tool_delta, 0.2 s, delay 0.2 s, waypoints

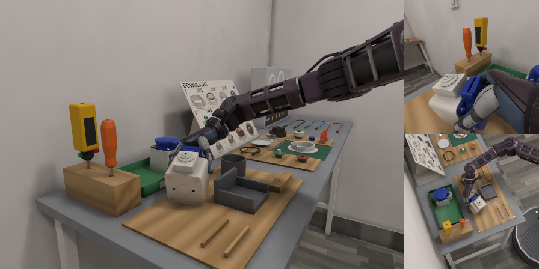R -29 214 567, -11 74 -66, -99 1 17, 80, tips 12 -9 103, 17 85 105, 3 81 106, -10 80 102, -24 81 90. Base. Camera 283, 0 23 97, 100 0 0

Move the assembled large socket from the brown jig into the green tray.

R513501492504470495485t500543500i500482503m500486499r500494501l501500500 B500500500
